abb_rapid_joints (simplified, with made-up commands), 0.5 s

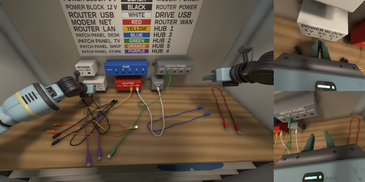R joints 135 71 -103 115 64 -55 49, 588 -351 222, 76 8 -64, 10 -100 -1, 34. L joints 90 48 -70 96 42 -61 53, 672 288 71, 71 -2 -70, 1 -100 3, 11. Torso joints 430. Base. Head 0 40. Camera 186 0 479, 76 0 -64, 0 -100 0
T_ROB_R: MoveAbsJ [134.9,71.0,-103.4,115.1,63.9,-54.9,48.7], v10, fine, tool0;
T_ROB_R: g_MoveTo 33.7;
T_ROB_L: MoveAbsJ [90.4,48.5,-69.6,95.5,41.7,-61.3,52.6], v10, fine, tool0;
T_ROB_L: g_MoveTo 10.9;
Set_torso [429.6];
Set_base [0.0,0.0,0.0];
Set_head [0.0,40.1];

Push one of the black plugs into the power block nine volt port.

T_ROB_R: MoveAbsJ [134.9,70.9,-103.4,115.0,64.0,-54.8,48.6], v10, fine, tool0;
T_ROB_L: MoveAbsJ [90.9,46.6,-69.5,92.0,42.3,-60.4,50.8], v30, fine, tool0;
T_ROB_L: g_MoveTo 0.0;
